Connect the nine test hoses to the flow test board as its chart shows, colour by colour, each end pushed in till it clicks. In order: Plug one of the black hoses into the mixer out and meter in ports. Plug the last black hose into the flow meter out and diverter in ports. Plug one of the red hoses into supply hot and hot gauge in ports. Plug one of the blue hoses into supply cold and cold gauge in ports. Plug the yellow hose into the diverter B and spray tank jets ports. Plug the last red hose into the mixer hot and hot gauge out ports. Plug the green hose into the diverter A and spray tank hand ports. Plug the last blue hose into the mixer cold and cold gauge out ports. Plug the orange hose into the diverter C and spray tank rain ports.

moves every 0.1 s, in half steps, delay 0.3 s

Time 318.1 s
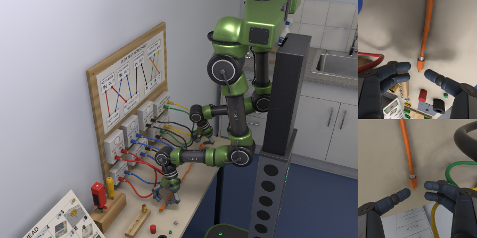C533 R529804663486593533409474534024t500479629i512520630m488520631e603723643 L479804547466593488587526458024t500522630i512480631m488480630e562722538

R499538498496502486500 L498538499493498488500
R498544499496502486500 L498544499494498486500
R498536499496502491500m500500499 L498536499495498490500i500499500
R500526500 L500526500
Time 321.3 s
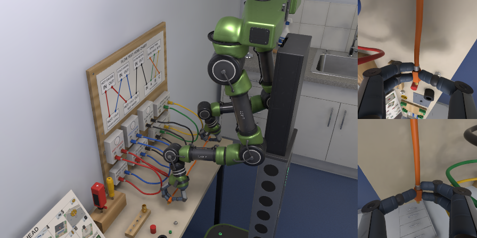C533 R542795658484593532409473532007t500490625i512513631m488514631e619719643 L492795543466593490585527455006t500510625i512487631m488486631e576718534

R502422557497464510500t500515490i500483489m500482489 L554472574511544505500i500513493m500514492
R491424560497466510500 L552476579511546505500t500487492i500515491m500516491
R484428564497466510500 L552480581509548505500t500485490i500517490m500517489
R479434567497466510500 L551480585510548503500
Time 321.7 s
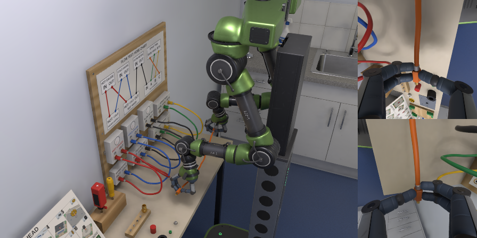C533 R546783666473593525406469515007t500490625i512513631m488514631e627715634 L501789554463593502574531440006t500510625i512487631m488486631e581713520

R476442570498466508500 L550478587510548503500
R475450572498466508500 L549476589510548503500
R475460574496466507500t500514491i500484490m500483490 L551472591510548503500
R477470574496466507500t500511494i500487492m500486492 L552468596512548503500
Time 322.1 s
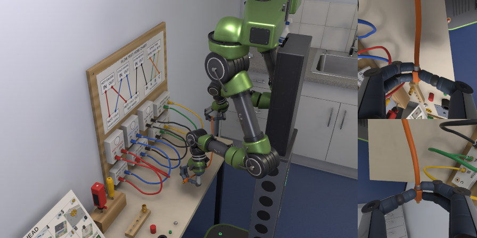C533 R543771676463592516407463497007t500490625i512513631m488514632e622716625 L510785568463591517554536424006t500510625i512487631m488486631e571711504

R474480576496464507500t500510495i500488493m500487492 L553464598513548504500
R473490573498462508500 L552460600513546504500
R469498570496462507500t500511494 L551456604513546504500
R466508567497460510500 L550450610514546502500t500486492i500515491m500516491
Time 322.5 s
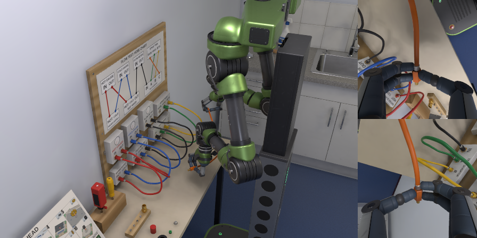C533 R538765688457590506411459480007t500489626i512513631m488514632e609720624 L518780584467589532530542415006t500510625i512487631m488486631e554712499

R462516562495460509500 L544448615516546502500t500489494i500512492m500513492
R457526556495458511500 L537446619513544504500t500490495i500512493
R451532548495458511500t500513493i500486492m500485491 L526448622513542506500
R446540537496458513500t500514491i500484490m500484490 L512450624510540507500
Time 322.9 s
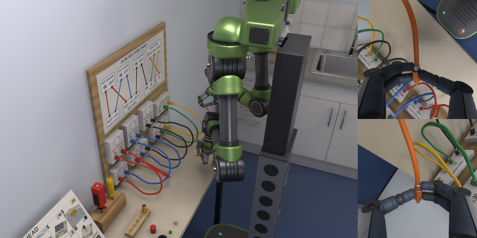C533 R533766699453588493420454462007t500489626i512513631m488514632e598723631 L527772602476585547507549413006t500510625i512487631m488486631e544716505

R440546527496460513500t500516489i500483489m500482488 L497456626509538507500
R438552513494462513500 L479462625504534507500
R436554505494464513500 L462470624500530508500
R437554494494466513500 L445478619495526509500
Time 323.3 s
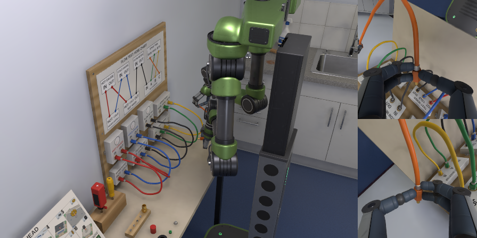C533 R524772706450584478435447445007t500490626i512513631m488514632e591724640 L530764623486581557484555418006t500510626i512487631m488486631e542722521

R439552487496468513500 L432484614493522510500
R442550477497472512500 L420490606489520509500t500487493i500514492m500514492
R446548472497474510500 L409496599485516508500t500486491i500515490m500516490
R451546469498476508500 L399500592482514505500t500484489i500517489m500517489
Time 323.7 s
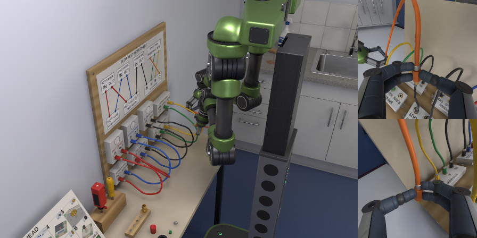C533 R513782706451579464452441436007t500490626i512513631m488514632e585724647 L522760644491582557469552421006t500510626i512487631m488486631e542724542

R454544466500478508500 L391502583480512505500
R456542465500480506500 L387502574479510502500
R459538463501480504500 L388502566477510500500
R469530470501484504500 L409500549482506499500
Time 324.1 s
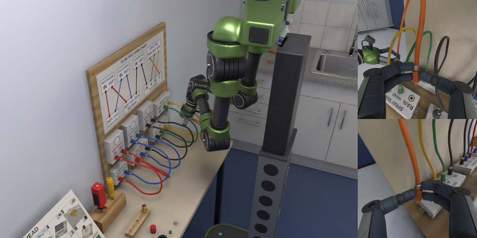C533 R504790701453576456465438430007t500490626i512513631m488514632e582724650 L506760660493587550459543419006t500510625i512487631m488486632e537722564

R483516480501490502500 L445500526
Rt500515491i500484490m500483490 L477498506496502501500
Rt500511494i500487492m500486492 Lt500486491i500516490
Rm500487492 Lt500489494i500513492m500514492
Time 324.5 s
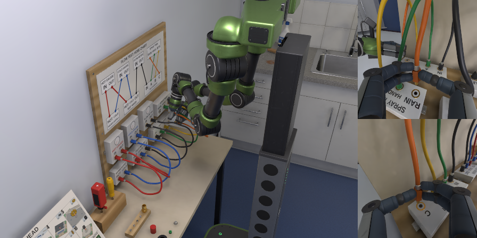C533 R498796697455575451473437427007t500490626i512513631m488514632e579724652 L490761670496592540456534417006t500510625i512487631m488486632e529716581

Lm500513492
hold
L500500500
R499500498 L498500501
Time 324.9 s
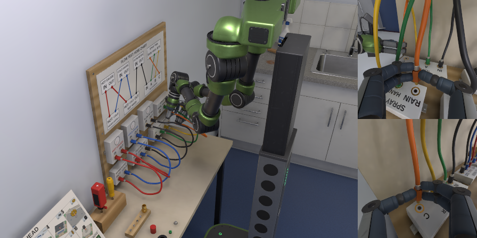C533 R498796696455575452474437427007t500490626i512513631m488514632e579724652 L489761669496592539455534417006t500510626i512487631m488486632e528715581

R495502495500498500500 L488500505498500499500
R495506490500496500500 L479500507496500501500
L482498505
hold
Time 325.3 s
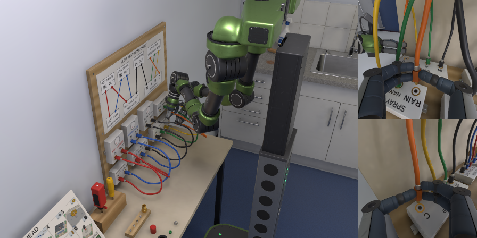C533 R497796696456575451474437427007t500490626i512513631m488514632e579724652 L489761670496592539455533417006t500510626i512487631m488486632e528715582

L496498499498500499500
hold
hold
hold
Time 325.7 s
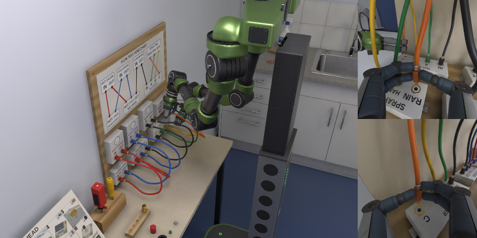C533 R497797696456575451475437426007t500490626i512513631m488514632e578724653 L486761671496593537455532416006t500510626i512487631m488486632e527714585

R501498498
hold
R499496498 L504498495
hold
R501496496
hold
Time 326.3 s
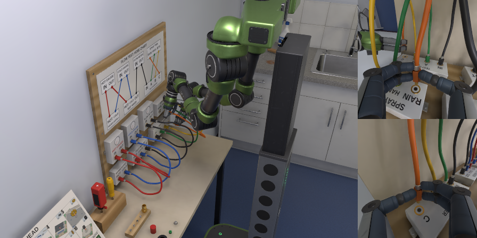C533 R497797696456575451475437426007t500490626i512513631m488514632e578724653 L486761671496593537455531416006t500510626i512487631m488486632e526714585

hold
hold
R498498499
R486498504
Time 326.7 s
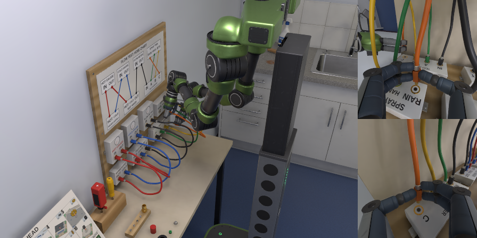C533 R497796695456575451475437426007t500490626i512513631m488514632e578724652 L486761671496593537455531416006t500510626i512487631m488486632e527714585

R474496509501502502500
R467496513
R467496513
R470498512
R474498509
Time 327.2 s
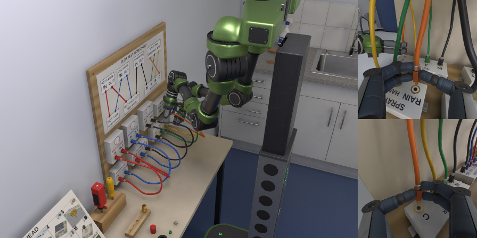C533 R493796697455575451475437426007t500490626i512513631m488514632e576723654 L486761671496593537455531416006t500510626i512487631m488486632e527714585

R484498506
hold
R496496501t500512493i500486491m500485491
Rt500514491i500484490m500483490
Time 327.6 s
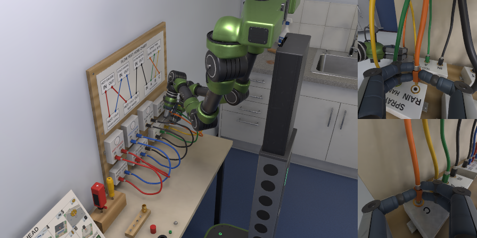C533 R489796699455575451475437426007t500490626i512513631m488514632e572722657 L486761671496593537455531416006t500510626i512487631m488486632e527714585

Rt500516489i500483489m500482488
hold
R491498502
R484496506
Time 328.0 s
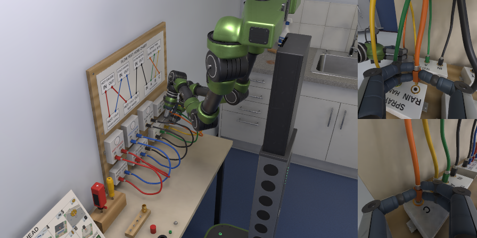C533 R489796699455575451475437426007t500490626i512513631m488514632e572722658 L487761671496593537455531416006t500510626i512487631m488486632e527714585

R474496509
R470496512
R467494513
hold
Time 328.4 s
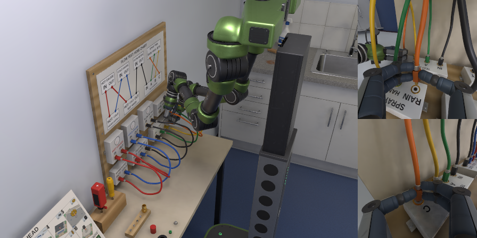C533 R488796699456575451475437426007t500490625i512513631m488514632e571722659 L487761671496593537455531416006t500510626i512487631m488486632e527714585

R486494504
R501494498
R507496496
R508496494
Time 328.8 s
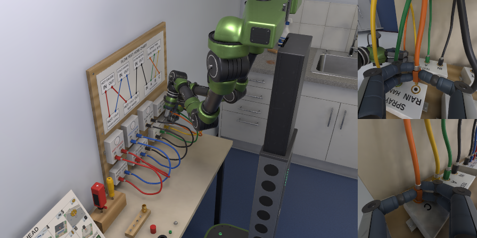C533 R486797700456575451474437427006t500490625i512513631m488514632e569721660 L487761671496593537455531416006t500510626i512487631m488486632e527714585

hold
R505496495
R505496495t500514491i500484490m500483489
Rt500515490i500483489m500482488
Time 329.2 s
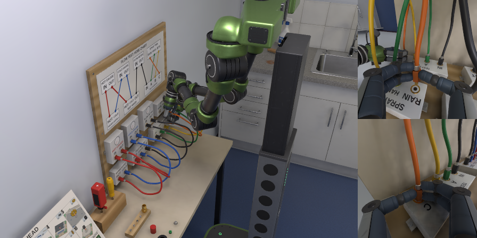C533 R486796700455575451475437426006t500490625i512513631m488514632e571722659 L486761671496593537455531416006t500510626i512487631m488486632e526714585

hold
R503498497t500510494i500488492m500487491
R501498498t500498501i500499497m500498496
Rt500490504i500506499m500505498
Rt500488504i500507499m500506498
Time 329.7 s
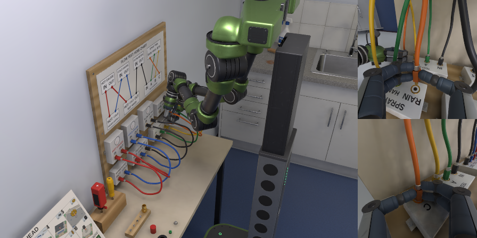C533 R487796700455575451475437426007t500490625i512513631m488514632e571722659 L486761671496593537455531416006t500510626i512487631m488486632e527714584

R502496499t500488505i500507500m500507500
R504492501t500494502i500504500m500503500
R512482508t500499500i500501500
R523474513
